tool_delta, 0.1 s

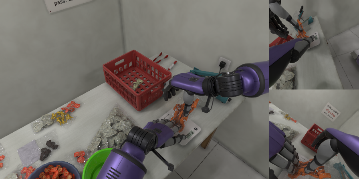R 176 754 648, -21 97 16, -65 -26 72, 105, tips 20 -13 217, 36 118 219, 7 118 219, -22 114 212, -48 117 191. L 95 905 430, -3 100 -3, -58 -4 -82, 54, tips 97 -182 130, 49 -253 167, 9 -272 174, -31 -253 171, -69 -211 155. Camera 937, -3 71 71, 100 4 0

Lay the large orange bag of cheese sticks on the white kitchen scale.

R498502483505499499504t496496499i500500500m500500501r500501500l500501500 L499506512489500498485t500500500i498508509m499509511r500500499l499496494
